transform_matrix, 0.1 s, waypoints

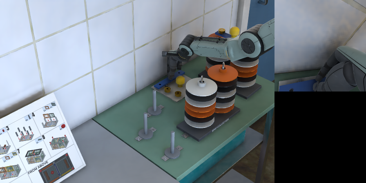R 796 100 43, 8 16 -98, 90 -45 0, 0, tips 20 44 149, 22 67 150, 8 53 89, -13 48 79. Base. Camera -613 1113 1213, 70 -41 -59, -53 -85 -3
matrix: 0.439 0.895 0.078 0.796 0.881 -0.445 0.160 0.100 0.178 -0.001 -0.984 0.043; gripper: 0.000; thumb: 0.020 0.044 0.149; index: 0.022 0.067 0.150; middle: 0.008 0.053 0.089; ring: -0.013 0.048 0.079
base: 0.000 0.000 0.000

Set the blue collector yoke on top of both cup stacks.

matrix: 0.438 0.895 0.078 0.795 0.881 -0.445 0.160 0.100 0.178 -0.001 -0.984 0.066; gripper: 0.001; thumb: 0.021 0.056 0.145; index: 0.024 0.055 0.145; middle: 0.008 0.053 0.083; ring: -0.013 0.049 0.074
